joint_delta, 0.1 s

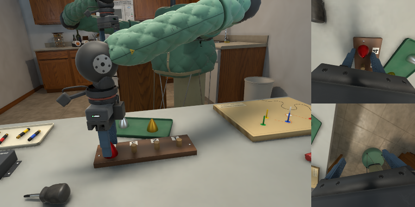R joints 100 21 -83 109 -78 97 -91, 634 98 1061, 0 0 -100, 0 -100 0, 110. L joints 104 47 -121 68 107 -74 -32, 942 524 842, 0 0 -100, -74 -67 0, 45. Torso joints 565. Camera 1148 907 1102, -66 -67 -35, -70 71 -5

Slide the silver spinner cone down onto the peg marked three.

R499500499501499499500500 L525507502518500479511500 T501
